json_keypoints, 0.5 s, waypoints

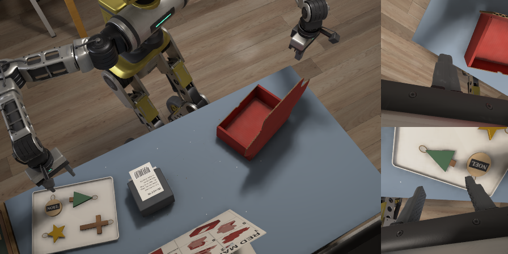R 185 -589 123, 14 1 -99, -13 -99 -3, 66. L 521 230 212, -1 0 -100, -2 -100 0, 0. Base. Camera 792 -608 1235, -33 34 -88, 76 65 -4
{"right": {"points": [167.6, -589.8, 242.0, 190.6, -546.1, 124.5, 179.4, -631.6, 122.1]}, "left": {"points": [521.5, 229.8, 332.5, 520.5, 220.1, 212.4, 521.0, 240.1, 212.5]}, "base": [0.0, 0.0, 0.000]}

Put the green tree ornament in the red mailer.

{"right": {"points": [185.8, -608.6, 161.1, 193.0, -557.5, 44.5, 225.4, -637.4, 43.3]}, "left": {"points": [521.6, 229.7, 332.4, 520.6, 220.0, 212.4, 521.1, 240.1, 212.5]}, "base": [0.0, 0.1, 0.000]}
